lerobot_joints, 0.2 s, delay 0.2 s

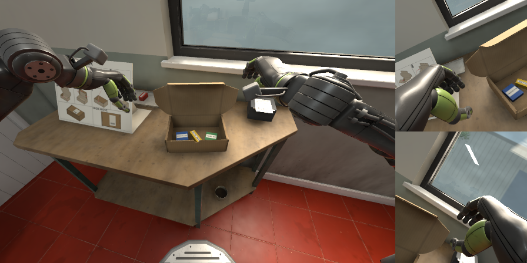R joints 82 52 -58 133 29 -80 73, 508 -150 269, 68 16 -72, 73 -1 69, 40, tips 15 19 124, 21 74 125, 4 74 125, -12 75 122, -28 77 109. L joints 87 61 -57 115 75 -79 53, 492 219 214, 13 -24 -96, -99 4 -14, 40, tips 15 -19 125, 21 -75 126, 4 -74 125, -12 -75 122, -28 -77 109. Torso joints 263. Base. Head 0 44. Camera 103 0 456, 72 0 -69, 0 -100 0
{"right_j1.pos": 81.8, "right_j2.pos": 52.3, "right_j3.pos": -57.8, "right_j4.pos": 133.4, "right_j5.pos": 28.7, "right_j6.pos": -80.3, "right_j7.pos": 72.6, "right_grip.pos": 42, "right_thumb_x.pos": 14.8, "right_thumb_y.pos": 18.9, "right_thumb_z.pos": 124.2, "right_index_x.pos": 21.3, "right_index_y.pos": 74.0, "right_index_z.pos": 125.2, "right_middle_x.pos": 3.8, "right_middle_y.pos": 74.3, "right_middle_z.pos": 125.3, "right_ring_x.pos": -12.4, "right_ring_y.pos": 74.8, "right_ring_z.pos": 121.8, "right_little_x.pos": -27.7, "right_little_y.pos": 76.8, "right_little_z.pos": 108.9, "left_j1.pos": 87.2, "left_j2.pos": 61.4, "left_j3.pos": -57.4, "left_j4.pos": 115.4, "left_j5.pos": 74.7, "left_j6.pos": -79.3, "left_j7.pos": 53.5, "left_grip.pos": 42, "left_thumb_x.pos": 14.8, "left_thumb_y.pos": -19.5, "left_thumb_z.pos": 124.7, "left_index_x.pos": 20.6, "left_index_y.pos": -74.6, "left_index_z.pos": 125.7, "left_middle_x.pos": 3.7, "left_middle_y.pos": -74.1, "left_middle_z.pos": 125.5, "left_ring_x.pos": -12.2, "left_ring_y.pos": -75.2, "left_ring_z.pos": 121.6, "left_little_x.pos": -27.5, "left_little_y.pos": -77.0, "left_little_z.pos": 109.0, "t1.pos": 262.9, "forward.pos": 0.0, "left.pos": 0.0, "turn_left.pos": 0.0, "pan.pos": 0.0, "tilt.pos": 43.5}

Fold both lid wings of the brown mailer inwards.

{"right_j1.pos": 87.7, "right_j2.pos": 47.7, "right_j3.pos": -57.8, "right_j4.pos": 109.2, "right_j5.pos": 53.1, "right_j6.pos": -77.8, "right_j7.pos": 59.5, "right_grip.pos": 42, "right_thumb_x.pos": 14.6, "right_thumb_y.pos": 18.9, "right_thumb_z.pos": 124.2, "right_index_x.pos": 21.3, "right_index_y.pos": 74.1, "right_index_z.pos": 125.2, "right_middle_x.pos": 3.8, "right_middle_y.pos": 74.3, "right_middle_z.pos": 125.2, "right_ring_x.pos": -12.4, "right_ring_y.pos": 74.9, "right_ring_z.pos": 121.8, "right_little_x.pos": -27.6, "right_little_y.pos": 76.0, "right_little_z.pos": 108.9, "left_j1.pos": 90.0, "left_j2.pos": 50.6, "left_j3.pos": -59.4, "left_j4.pos": 101.5, "left_j5.pos": 69.0, "left_j6.pos": -81.6, "left_j7.pos": 54.8, "left_grip.pos": 42, "left_thumb_x.pos": 15.0, "left_thumb_y.pos": -19.3, "left_thumb_z.pos": 124.7, "left_index_x.pos": 20.6, "left_index_y.pos": -75.5, "left_index_z.pos": 125.5, "left_middle_x.pos": 3.7, "left_middle_y.pos": -74.0, "left_middle_z.pos": 125.5, "left_ring_x.pos": -12.2, "left_ring_y.pos": -75.1, "left_ring_z.pos": 121.6, "left_little_x.pos": -27.5, "left_little_y.pos": -76.9, "left_little_z.pos": 109.0, "t1.pos": 262.0, "forward.pos": 0.2, "left.pos": 0.0, "turn_left.pos": 0.0, "pan.pos": 0.0, "tilt.pos": 43.5}
